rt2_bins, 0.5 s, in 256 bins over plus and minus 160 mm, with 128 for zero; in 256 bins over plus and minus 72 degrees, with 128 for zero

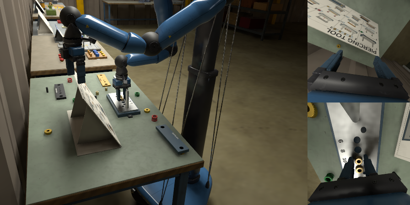R 283 -242 43, -1 0 -100, 99 -15 -1, 31. L 638 -3 326, 0 0 -100, 0 100 0, 94. Base. Camera 986 918 691, -57 -69 -44, -79 61 5

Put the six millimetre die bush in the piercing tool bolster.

0 130 126 144 128 129 128 172 128 128 128 128 128 128 0 128 128 128
